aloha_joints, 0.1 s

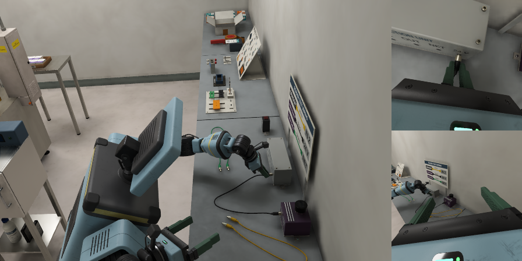R joints 55 68 53 138 -77 77 8, 326 -338 433, 86 50 -7, 50 -82 29, 110. L joints 93 35 -52 87 -130 80 30, 685 235 53, 53 -9 -84, -16 -99 1, 13. Torso joints 369. Base. Camera 301 -937 1163, 5 82 -57, 99 -12 -9
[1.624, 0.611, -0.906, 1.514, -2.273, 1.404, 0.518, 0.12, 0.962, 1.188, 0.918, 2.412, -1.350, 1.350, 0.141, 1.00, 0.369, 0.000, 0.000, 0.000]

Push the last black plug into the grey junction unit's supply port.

[1.627, 0.595, -0.909, 1.477, -2.286, 1.372, 0.504, 0.00, 0.958, 1.188, 0.908, 2.409, -1.357, 1.343, 0.136, 1.00, 0.369, 0.000, 0.000, 0.000]
